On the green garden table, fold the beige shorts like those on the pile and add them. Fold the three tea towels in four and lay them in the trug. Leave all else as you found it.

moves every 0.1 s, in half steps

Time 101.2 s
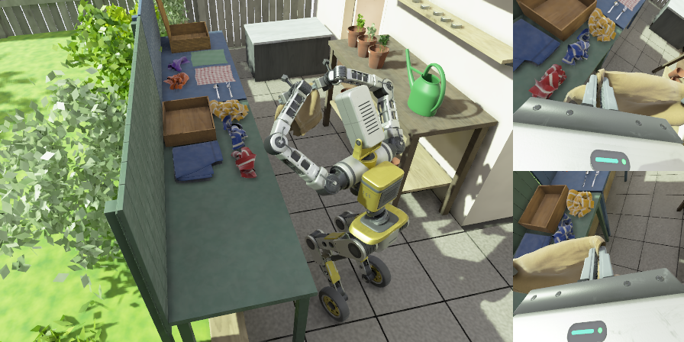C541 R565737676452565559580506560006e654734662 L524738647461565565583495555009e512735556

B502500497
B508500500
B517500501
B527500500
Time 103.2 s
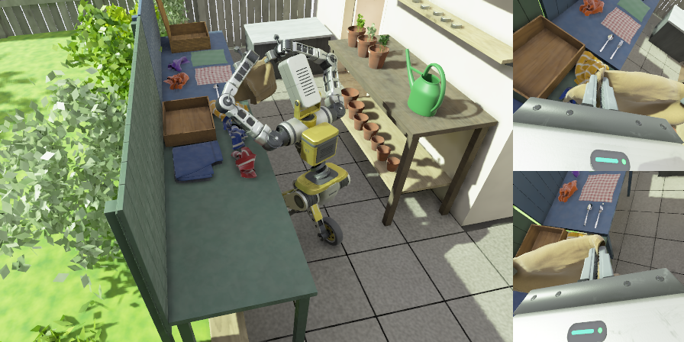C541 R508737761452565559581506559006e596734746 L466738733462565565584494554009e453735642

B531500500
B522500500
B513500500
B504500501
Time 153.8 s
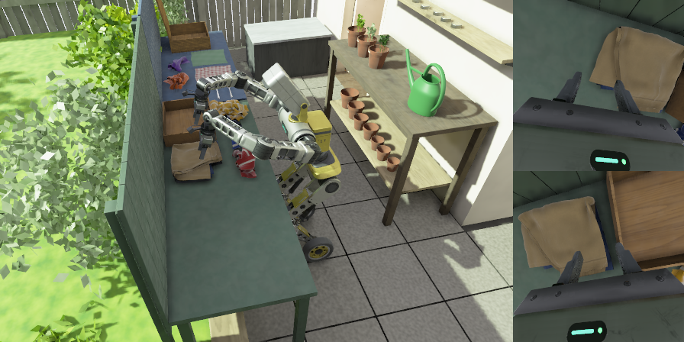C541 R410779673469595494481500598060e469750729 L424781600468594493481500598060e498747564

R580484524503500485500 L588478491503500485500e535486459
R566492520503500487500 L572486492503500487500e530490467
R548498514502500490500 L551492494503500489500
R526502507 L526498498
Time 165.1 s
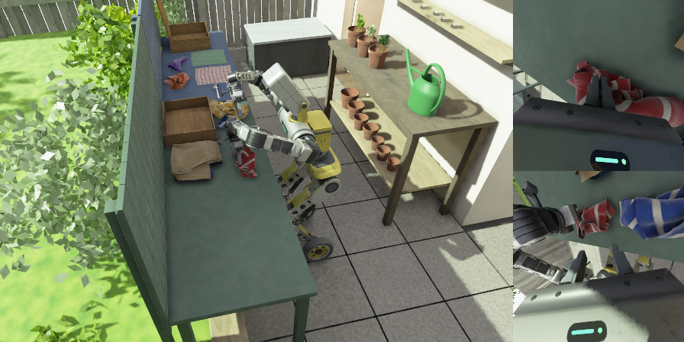C541 R470781680513574434486567573045e497771771 L469816620514590459472543586003e492746581

L504470494516492510500e524478463
L504464491519490511500e532476452
L505466488522488511500e534482449
L506472486519484511500e533488447
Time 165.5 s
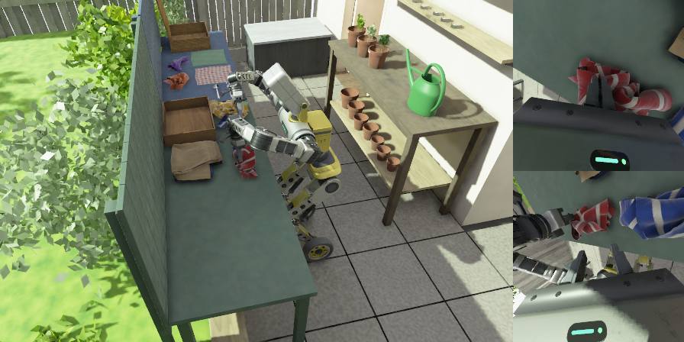C541 R470781680513574434486567573045e497771771 L469809619509596473463528588003e498742571

L509474482518482509500
L510476479516480510500
L512478476515480508500
L514480475515480508500
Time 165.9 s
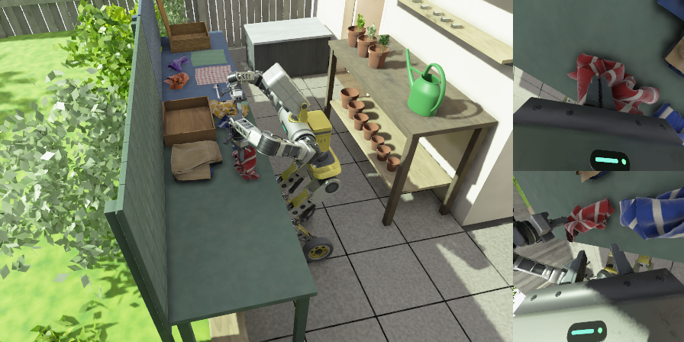C541 R470781680513574434486567573045e497771771 L472804614505599486449514585003e505740560

L514484470515478508500
L516488469515480508500
L513492473513484504500
L511494481509488504500
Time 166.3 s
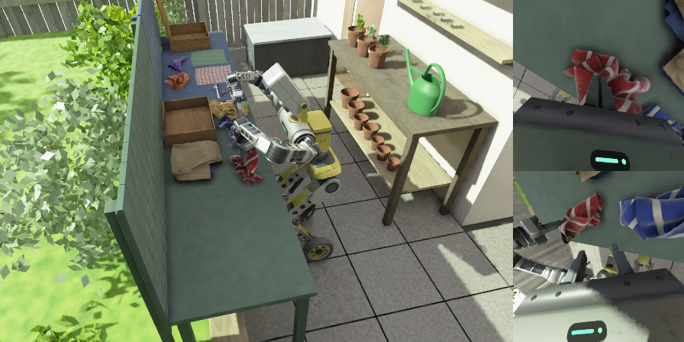C541 R470781680513574434486567573045e497771771 L475801608501600498437502577003e514742549

L506498490
L503500496500498500500
hold
hold
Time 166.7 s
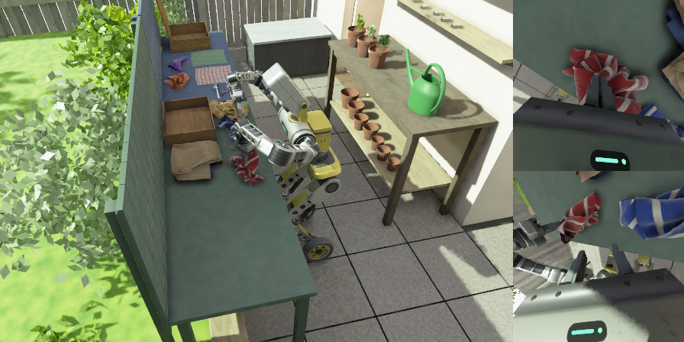C541 R470781680513574434486567573045e497771771 L475801607500600500434500575003e516743547

hold
hold
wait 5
R499500485496500497485
R497500468492498497500
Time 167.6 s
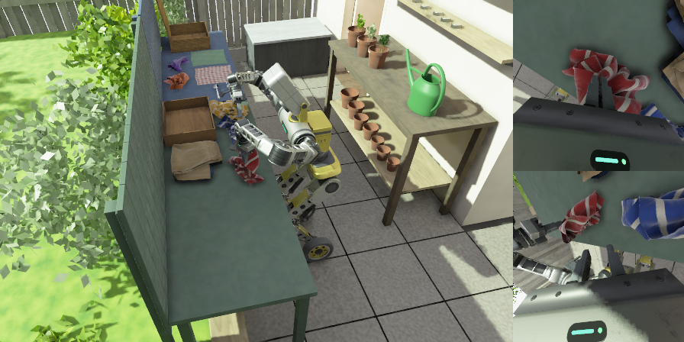C541 R469781677514573433486568572030e496771771 L475801607500600499434500575003e516743547

R494500449485500497500
R494502436480500497500e476496483
R496504430480500497500e476492483
R497506429480500497500
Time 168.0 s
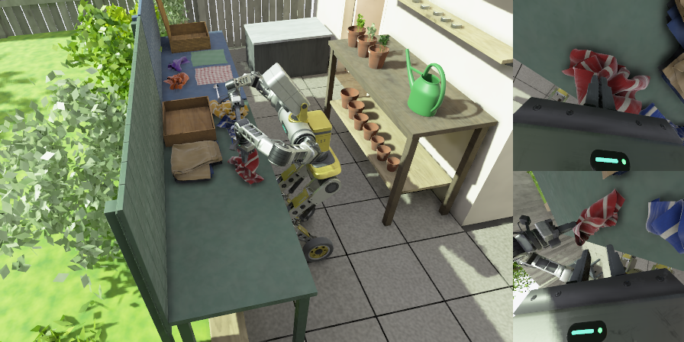C541 R468781664516563424488578562030e491770767 L475801607500600499434500575003e516743547

R500508430478500496500
R501510432478500496500
R504510433478500496500
R508514433482500496500
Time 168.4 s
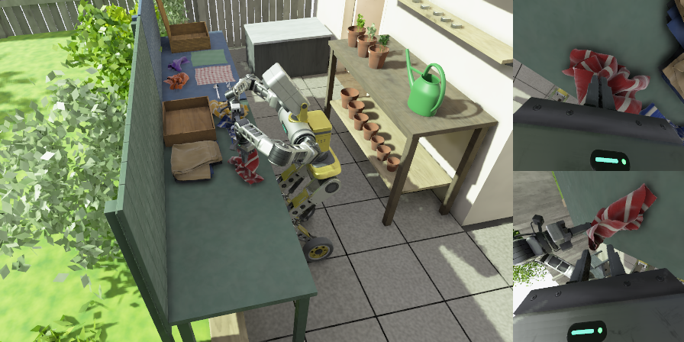C541 R469784649518550415490587549030e484772762 L475801607500600499434500575003e516743547

R510522436490500498500
R510526441
R508524455
R507520470e484492481
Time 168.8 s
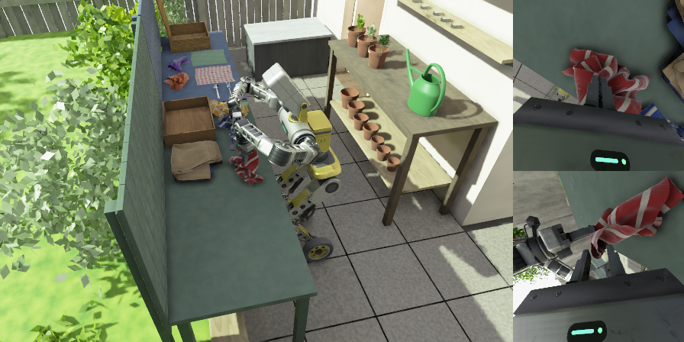C541 R471789637518547414491588546030e477773755 L475801607500600499434500575003e516743547

R503512485
R502502495
hold
hold
R497492515500502500530 L499492498
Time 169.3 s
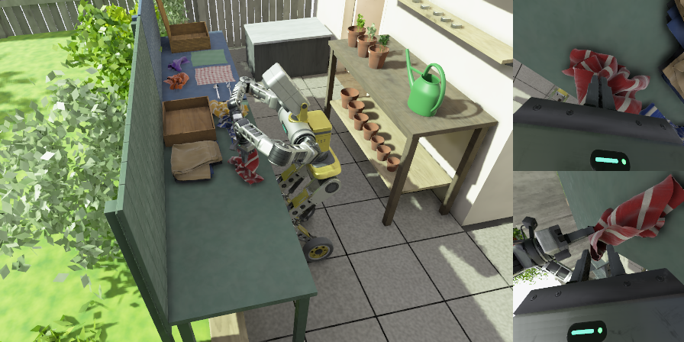C541 R471790636518547414491588546030e476772754 L475801607500600499434500575003e516743547

R493484530 L499482498
R492474549 L501468497
R488468560 L501458493501500502500
R487468563498500501500 L502446486e523482497
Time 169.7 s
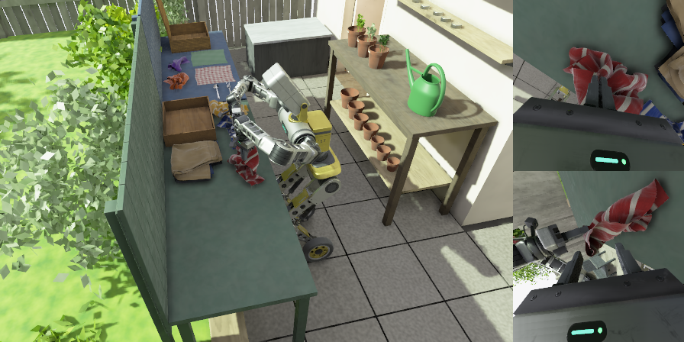C541 R469784646517547414491588546060e482773760 L475795606500600500434500575003e517741547

R490470559 L502436481500500504500
R493472551 L500432478499500512500
R495476543 L500430473498500517500
R495482534 L501430468496500518500
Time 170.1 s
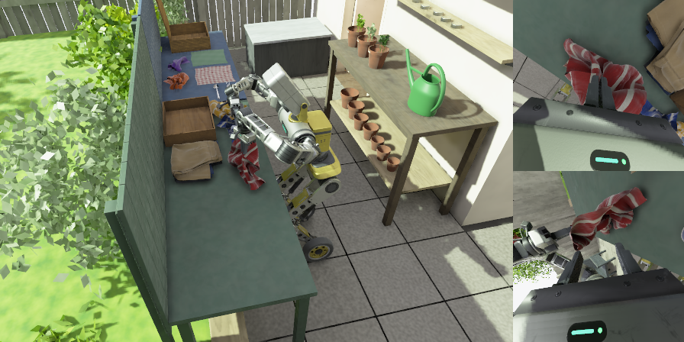C541 R468779657517547413491588546060e489774767 L475780601492600499435495575003e524738545

R497486529 L500432466496500518500
R498490521 L500434462496498518500
R498494514 L500436462496498518500e536490491
R499496507 L502446470497500513500e530490493
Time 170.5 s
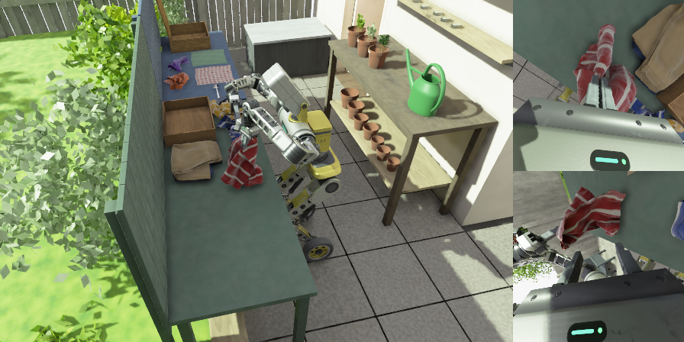C541 R467776662517547413491588546060e492774769 L476766593478598496435488575003e532736543

L502462477497500508500
L500482487498500505500
R500500500
hold
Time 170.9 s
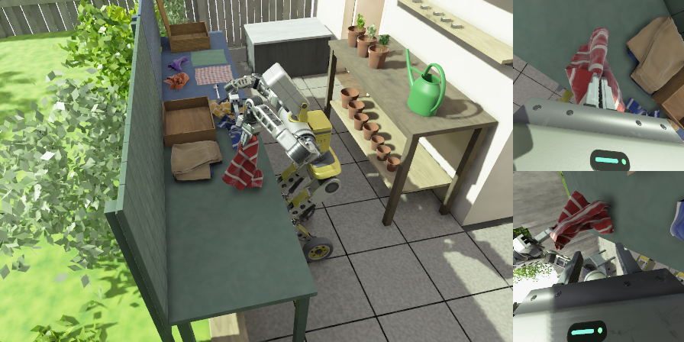C541 R467776662517547413491588546060e492774769 L476761590474596495436486576003e534735542

hold
hold
hold
hold
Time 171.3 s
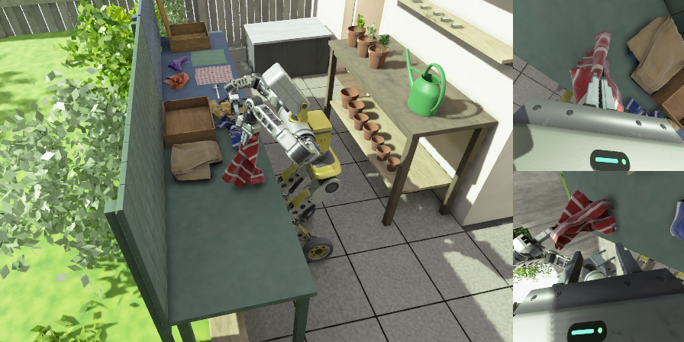C541 R467776662517547413491588546060e492774769 L476761590474596495436487576003e534735542

hold
hold
hold
hold
